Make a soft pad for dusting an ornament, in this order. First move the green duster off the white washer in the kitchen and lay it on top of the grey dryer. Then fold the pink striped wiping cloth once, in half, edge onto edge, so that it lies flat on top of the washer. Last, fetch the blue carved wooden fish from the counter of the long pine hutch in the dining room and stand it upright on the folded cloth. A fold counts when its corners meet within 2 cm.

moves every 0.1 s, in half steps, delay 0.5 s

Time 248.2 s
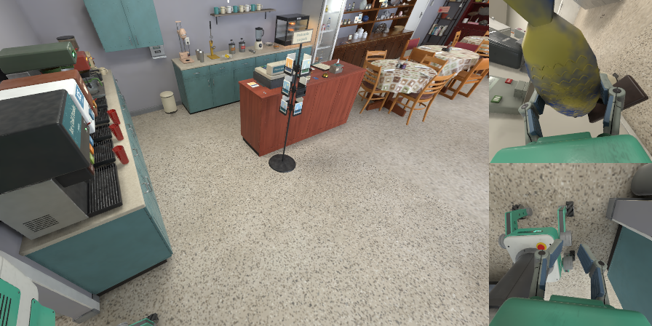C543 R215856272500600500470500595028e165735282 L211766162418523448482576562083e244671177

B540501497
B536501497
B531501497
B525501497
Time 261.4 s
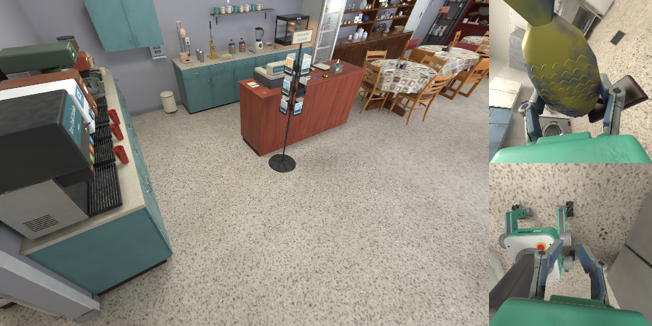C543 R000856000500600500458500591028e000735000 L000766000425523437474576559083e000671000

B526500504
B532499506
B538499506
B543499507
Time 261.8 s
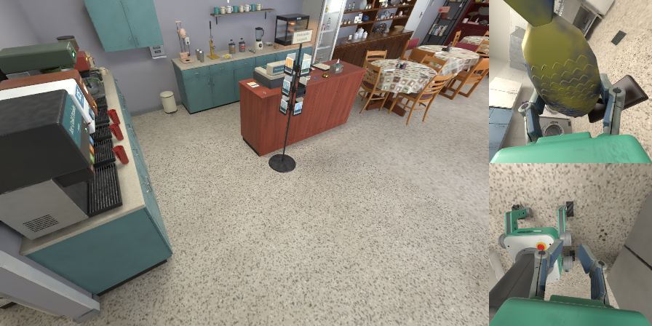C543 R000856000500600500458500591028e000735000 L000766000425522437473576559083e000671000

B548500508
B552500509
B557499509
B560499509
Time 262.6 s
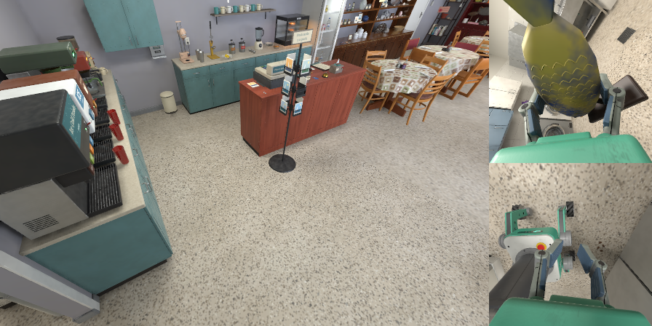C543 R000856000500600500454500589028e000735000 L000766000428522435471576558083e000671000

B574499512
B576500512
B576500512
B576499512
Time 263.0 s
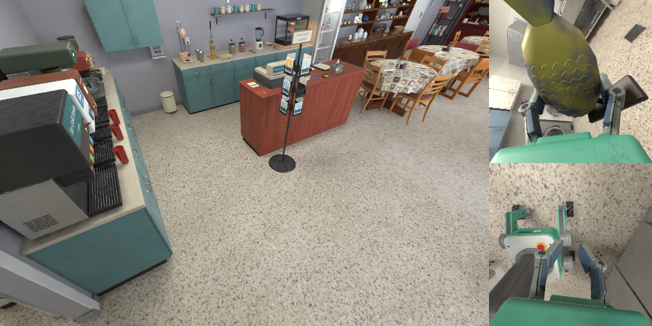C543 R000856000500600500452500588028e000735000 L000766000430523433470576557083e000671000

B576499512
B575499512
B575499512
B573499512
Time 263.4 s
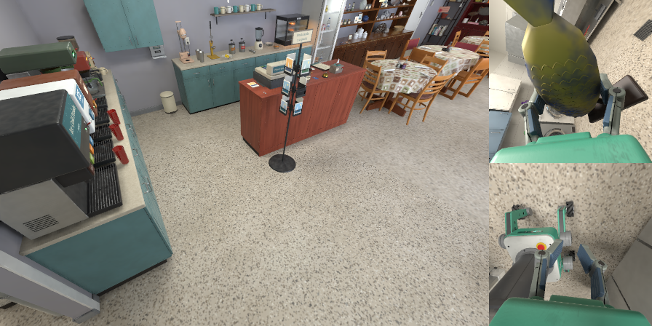C543 R000856000500600500449500586028e000735000 L000766000432523430468576556083e000671000

B570500512
B568500511
B564499510
B561499510
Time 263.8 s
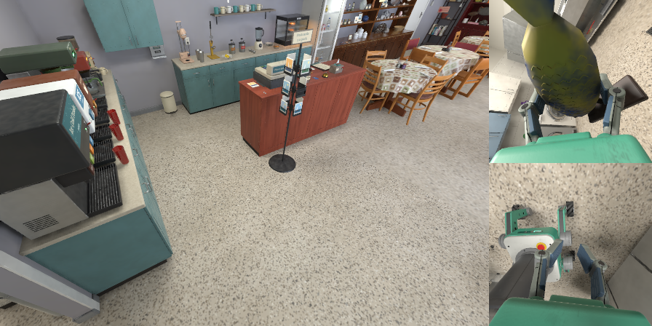C543 R000856000500600500446500584028e000735000 L000766000435523428466576555083e000671000

B557499510
B553500509
B548500508
B543500507
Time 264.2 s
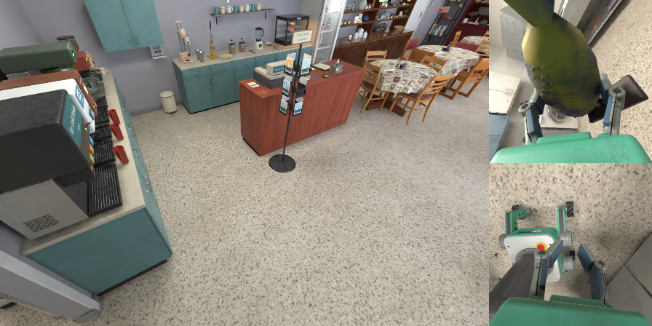C543 R000856000500600500443500582028e000735000 L000766000437523425464576554083e000671000

B537499506
B532499505
B527499504
B521500503
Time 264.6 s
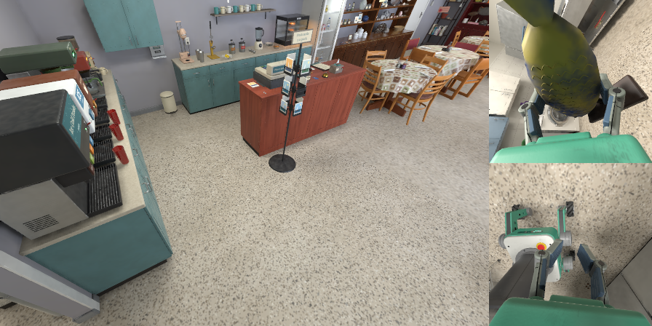C543 R000856000500600500440500580028e000735000 L000766000440523424462576552083e000671000

B514500502
B508500501
B504500501
B504500502
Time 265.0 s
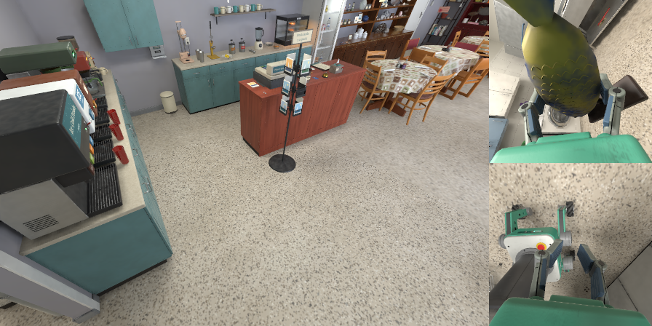C543 R000856000500600500439500579028e000735000 L000766000441523423461576552083e000671000

B508499505
B513499508
B519499510
B525498513
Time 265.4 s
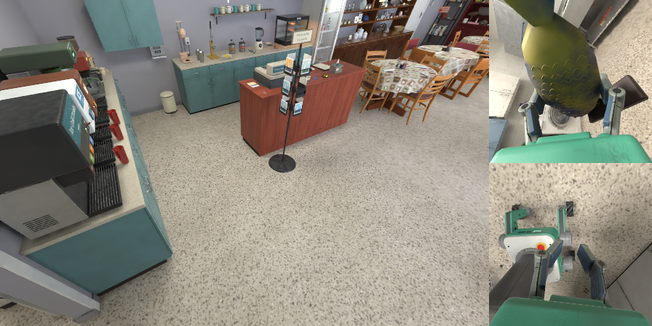C543 R000856000500600500439500579028e000735000 L000766000441523422461576552083e000671000

B530498516
B534498519
B538498521
B543498523
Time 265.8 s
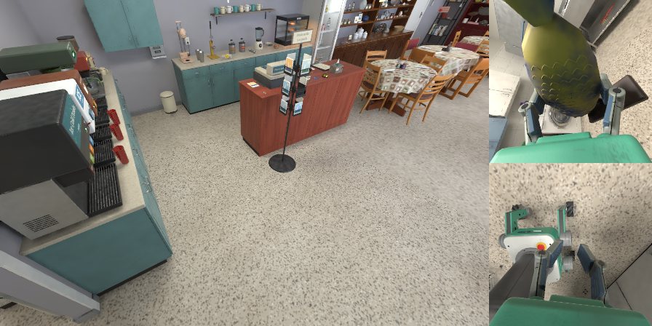C543 R000856000500600500438500578028e000735000 L000766000442522422460576551083e000671000

B548498526
B552497528
B556497530
B558497532
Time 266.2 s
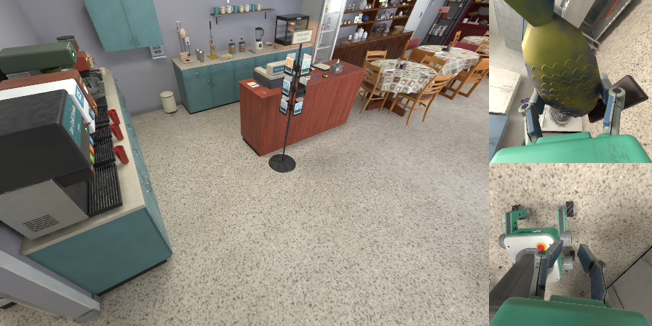C543 R000856000500600500434500575028e000735000 L000766000446523419458576549083e000671000

B562498534
B565497536
B568497537
B571497539
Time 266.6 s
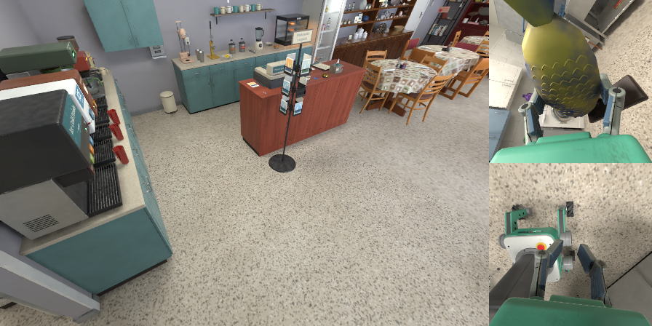C543 R000856000500600500429500570028e000735000 L000766000452522415454576546083e000671000

B573498539
B574497540
B575497541
B576497542
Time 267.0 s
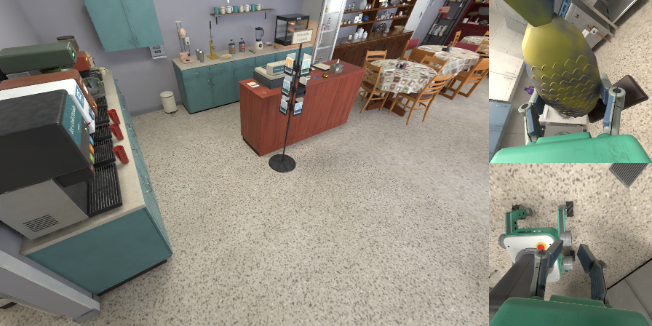C543 R000856000500600500421500562028e000735000 L000766000462522410450576541083e000671000

B578498542
B577497542
B577497542
B577497543
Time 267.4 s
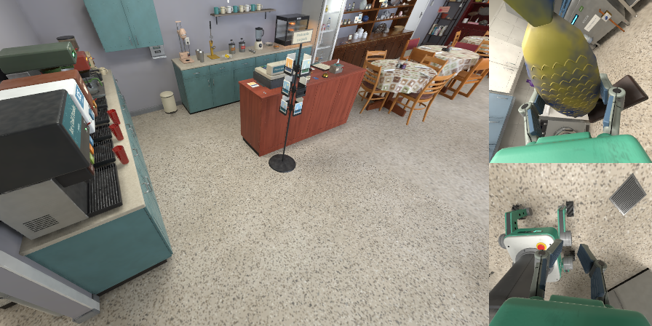C543 R000856000500600500415500553028e000735000 L000766000471523407446576535083e000671000

B576498542
B575497541
B574497540
B572497539
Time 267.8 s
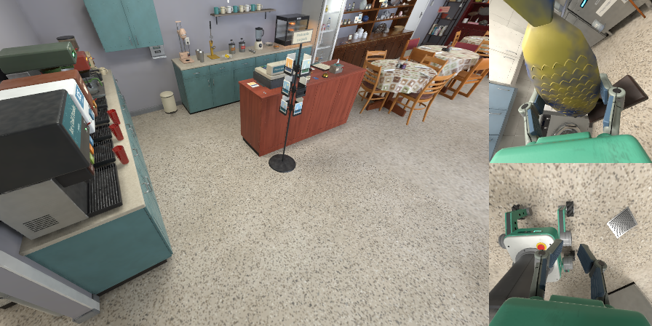C543 R000856000500600500409500541028e000735000 L000766000484523404441576528083e000671000

B569498538
B567497536
B564497535
B561497534
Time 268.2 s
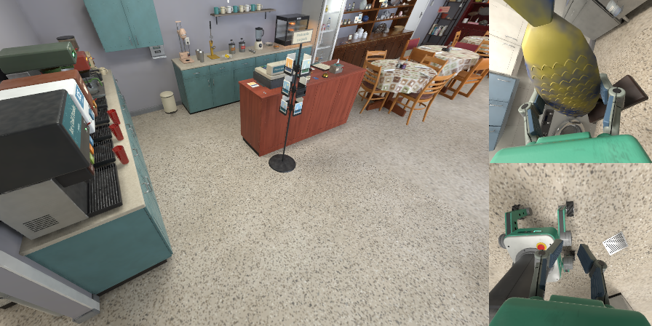C543 R000856000500600500405500531028e000735000 L000766000495523403439576521083e000671000

B558498532
B554498529
B550498527
B546497525
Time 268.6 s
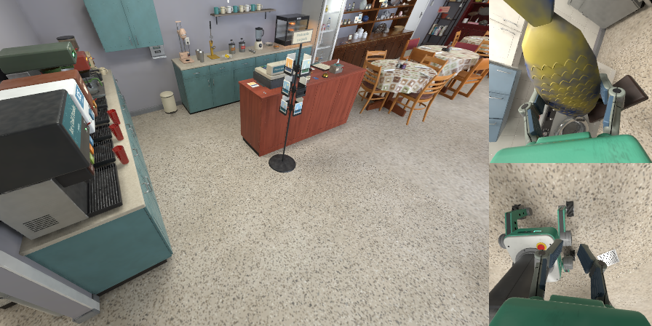C543 R000856000500600500402500519028e000735000 L000766000507523403437576513083e000671000

B542497523
B537498521
B532498518
B528498515
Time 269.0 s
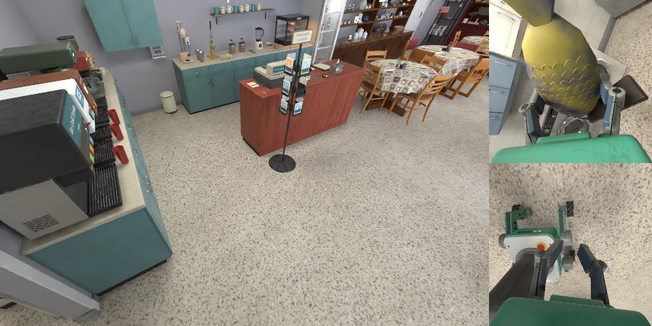C543 R000856000500600500401500511028e000735000 L000766000515523404436576508083e000671000

B523499512
B517499509
B512499507
B507499504
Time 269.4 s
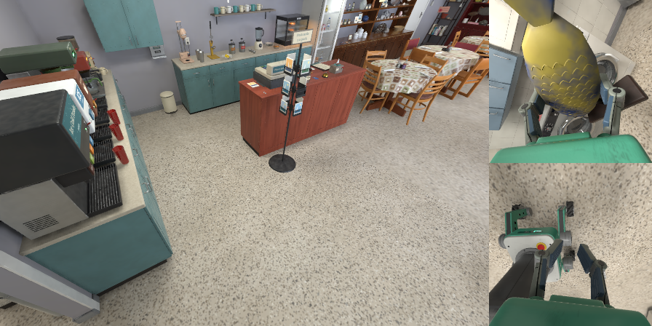C543 R000856000500600500400500503028e000735000 L000766000522523405435576503083e000671000

B504500502
B507500502
B515499504
B525499506
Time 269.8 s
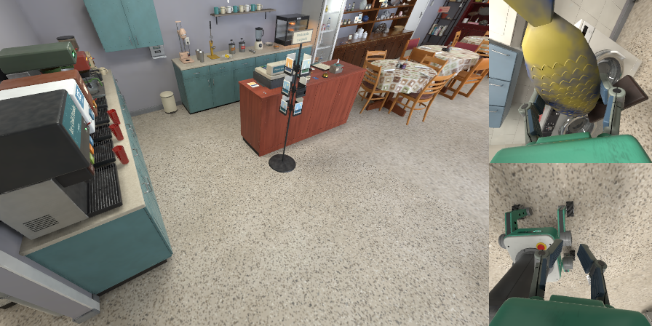C543 R000856000500600500400500500028e000735000 L000766000525523406435576501083e000671000

B535499509
B544498511
B551497513
B557498515
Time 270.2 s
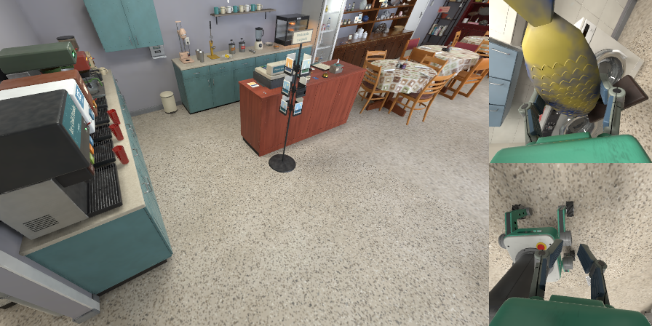C543 R000856000500600500400500499028e000735000 L000766000526522406435576500083e000671000

B563498517
B567498518
B570497519
B571497519
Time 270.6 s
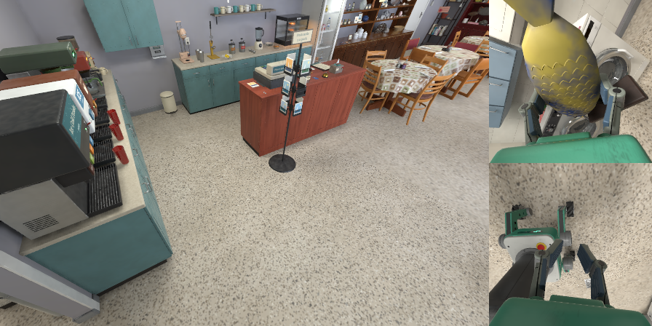C543 R000856000500600500400500497028e000735000 L000766000528522407435576499083e000671000

B571497519
B571498519
B568498518
B565498517
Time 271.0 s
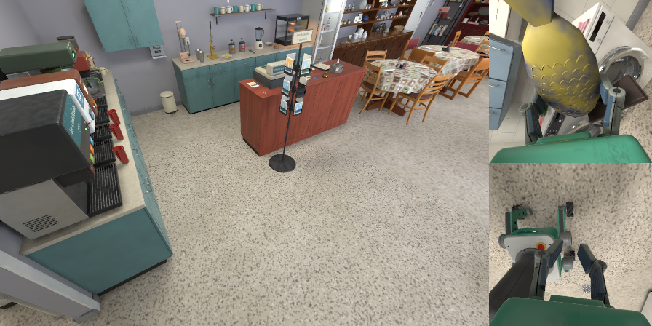C543 R000856000500600500400500492028e000735000 L000766000532523408435576496083e000671000

B560497516
B554498514
B546498512
B538498510
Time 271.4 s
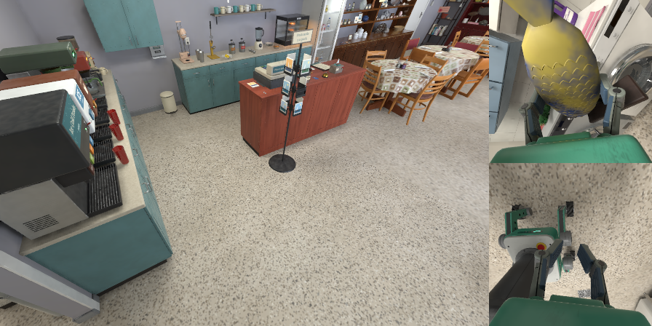C543 R000856000500600500401500487028e000735000 L000766000538523410436576492083e000671000

B530498508
B521499506
B511500503
hold
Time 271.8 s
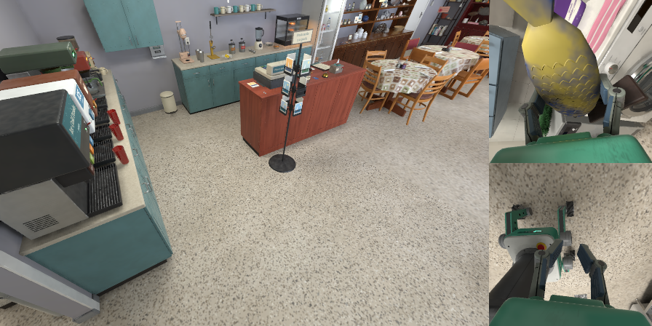C543 R000856000500600500402500482028e000735000 L000766000542523412436576489083e000671000

hold
hold
hold
hold
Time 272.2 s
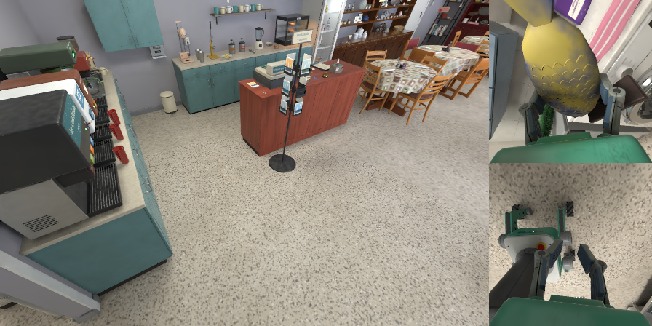C543 R000856000500600500402500479028e000735000 L000766000544523413436576488083e000671000

L499496493
L498496481500498500500
L497498461500494500500e510498503
L497498443500492500500e534504504
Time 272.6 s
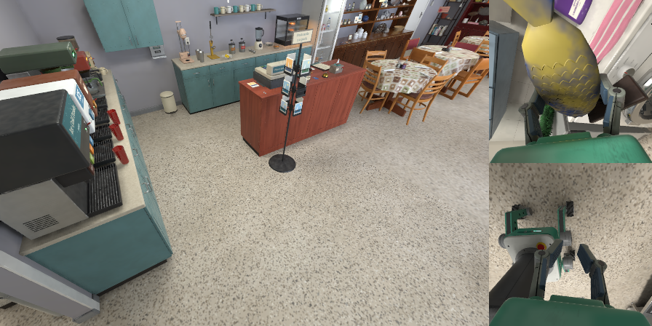C543 R000856000500600500402500479028e000735000 L000766000544522413437576488083e000671000

L496498427500492500500e530506502
L496498418500492500500e508508497
L494498412500492500500e492510494
L493496411500490500500e491516491
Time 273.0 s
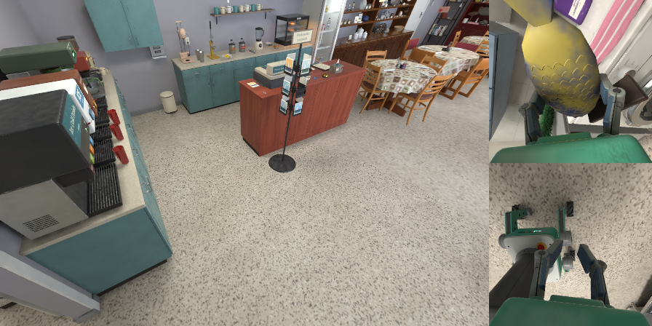C543 R000856000500600500402500479028e000735000 L000766000544522413437576487083e000671000

L493498411500490500500
L494498412500490500500e504532487
L494496412500492500500e518540487
L496498413499492502500e510544485
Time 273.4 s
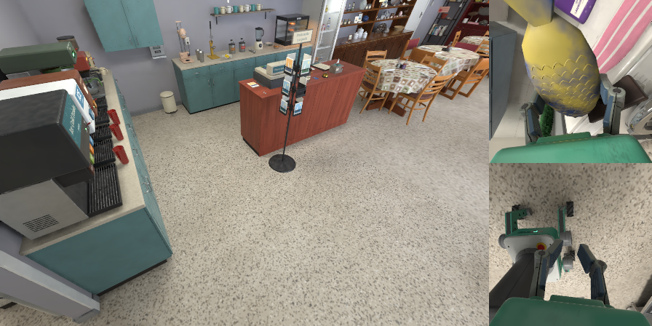C543 R000856000500600500402500479028e000735000 L000766000551522417438577483083e000672000

L497502420499492502500e495546482
L496508427500492500500
L496516440
L496524453500498500500e501558485
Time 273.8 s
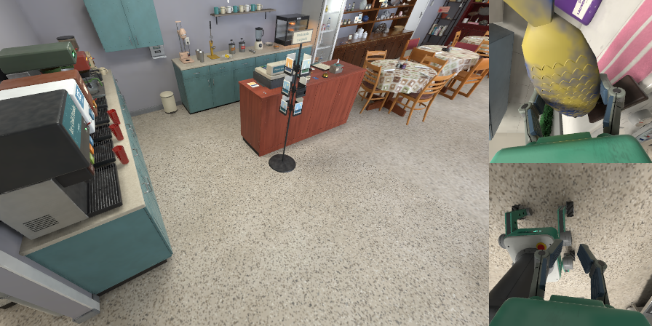C543 R000856000500600500402500479028e000735000 L000767000557522421440577478083e000678000

L497530470e517562488
L500532482e513556491
L501528494
L501518498
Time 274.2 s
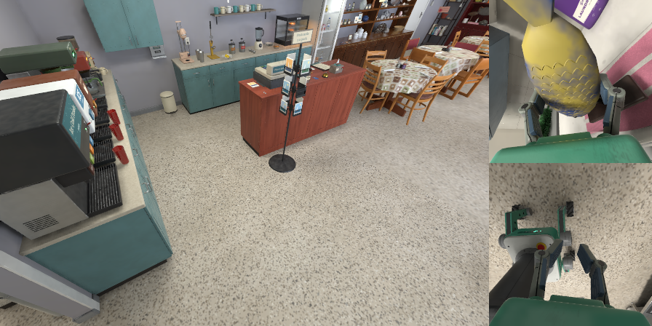C543 R000856000500600500402500480028e000735000 L000768000562523425441576474083e000685000

L499510502
L499504502
hold
hold
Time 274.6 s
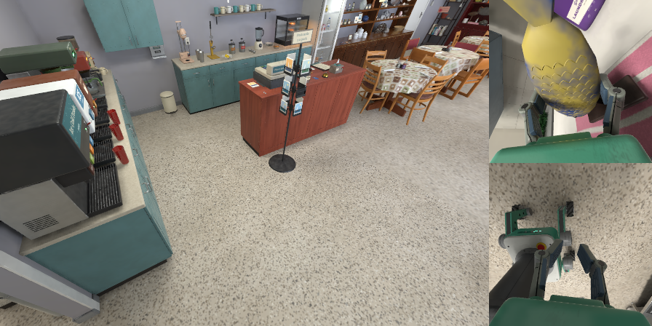C543 R000856000500600500402500479028e000735000 L000775000563523426441577474083e000698000

hold
hold
hold
hold
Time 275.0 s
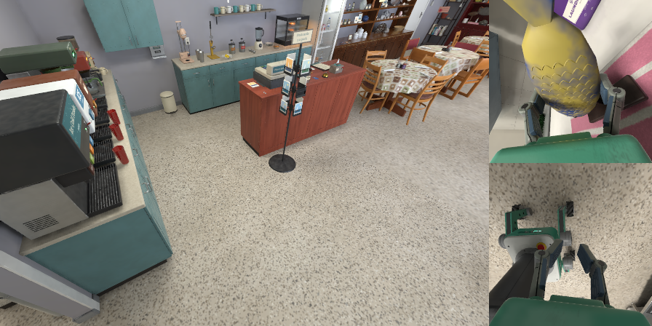C543 R000856000500600500402500479028e000735000 L000778000563523425441577474083e000699000

L501500503500500500530
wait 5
L500494504
L497492510
L493492514
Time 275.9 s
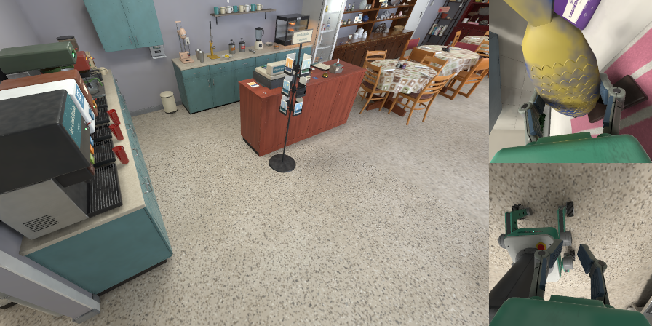C543 R000856000500600500402500479028e000735000 L000778000563523425441577474098e000700000

L484490523
L476488530e497490501
L469484540e495484502
L465482547e490480502
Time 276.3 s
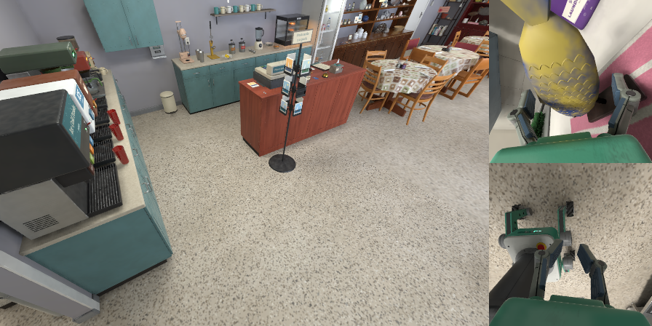C543 R000856000500600500402500479028e000735000 L000778000563523425441577474113e000700000

L457476555e494478504
L455470558e509484504
L451466563e506480505
L450462565e493474505
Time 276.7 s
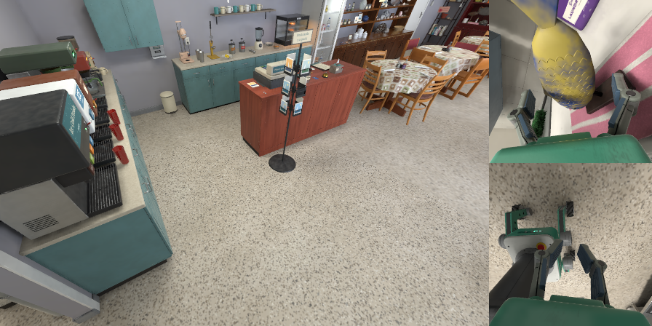C543 R000856000500600500402500479028e000735000 L000776000562523425441577474113e000696000

L452464561e482474505
L459468556e487478505
L471476541
L483484525
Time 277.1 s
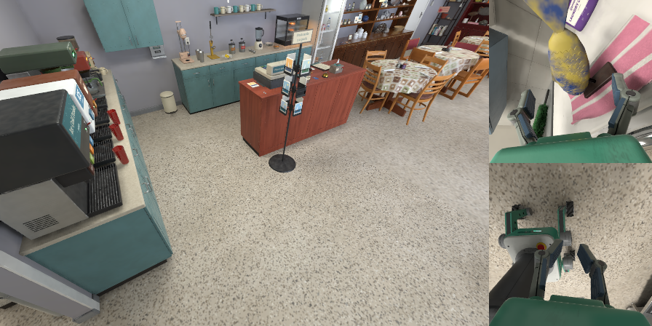C543 R000856000500600500402500479028e000735000 L000772000562523425441577474113e000692000

L492490512
hold
hold
hold
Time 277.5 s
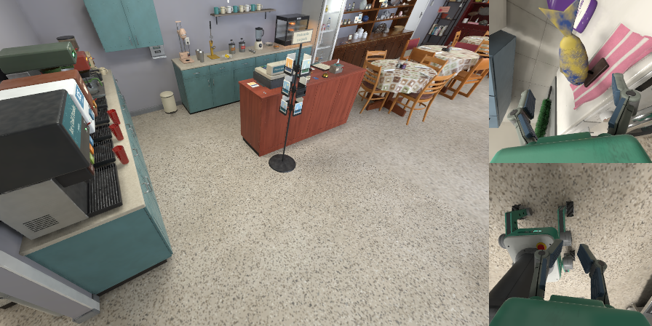C543 R000856000500600500402500479028e000735000 L000765000562523425441577474113e000685000

hold
hold
hold
hold
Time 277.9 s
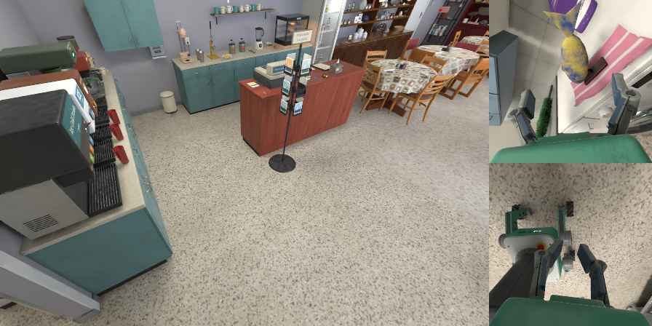C543 R000856000500600500402500479028e000735000 L000764000563523425441577474113e000684000

hold
hold
hold
hold
